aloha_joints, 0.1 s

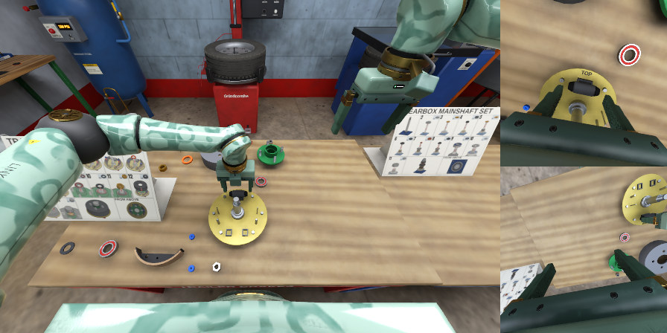R joints 121 52 -102 105 -111 116 -167, 450 -261 344, 0 0 -100, 0 100 0, 110. L joints 89 17 -105 93 -122 88 53, 442 42 98, -1 0 -100, 1 -100 0, 75. Torso joints 372. Base. Head 0 50. Camera 131 0 584, 64 0 -77, 0 -100 0
[1.558, 0.292, -1.836, 1.623, -2.134, 1.530, 0.926, 0.68, 2.116, 0.902, -1.774, 1.824, -1.942, 2.029, -2.913, 1.00, 0.372, 0.000, 0.000, 0.000, -0.002, 0.873]

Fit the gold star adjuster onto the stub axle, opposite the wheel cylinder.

[1.590, 0.361, -1.806, 1.663, -2.124, 1.574, 1.034, 0.68, 2.116, 0.901, -1.773, 1.825, -1.942, 2.029, -2.912, 1.00, 0.372, 0.000, 0.000, 0.000, -0.001, 0.873]
